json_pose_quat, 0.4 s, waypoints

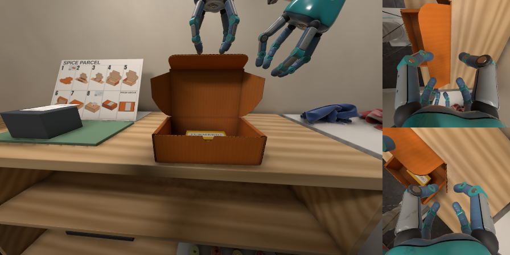R 499 -144 194, 32 36 -87, 9 -93 -36, 43, tips 0 -29 123, 28 0 123, 0 27 123, -27 0 123. L 526 -10 241, 8 0 -100, 70 72 5, 65, tips 0 39 123, 40 0 123, 0 -39 123, -40 0 123. Base. Camera 171 8 161, 94 8 -33, 9 -100 0
{"right": {"position": [0.499, -0.144, 0.194], "rotation": [0.186, -0.968, -0.012, -0.169], "gripper": 0.043, "thumb": [0.000, -0.029, 0.123], "index": [0.028, 0.000, 0.123], "middle": [0.000, 0.027, 0.123], "ring": [-0.027, 0.000, 0.123]}, "left": {"position": [0.526, -0.010, 0.241], "rotation": [0.038, 0.376, 0.926, 0.014], "gripper": 0.065, "thumb": [0.000, 0.039, 0.123], "index": [0.040, 0.000, 0.123], "middle": [0.000, -0.039, 0.123], "ring": [-0.040, 0.000, 0.123]}, "base": [0.000, 0.000, 0.000]}

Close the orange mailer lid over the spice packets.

{"right": {"position": [0.495, -0.148, 0.205], "rotation": [0.185, -0.968, -0.012, -0.168], "gripper": 0.041, "thumb": [0.000, -0.028, 0.123], "index": [0.028, 0.000, 0.124]}, "left": {"gripper": 0.066, "thumb": [0.000, 0.040, 0.123]}}
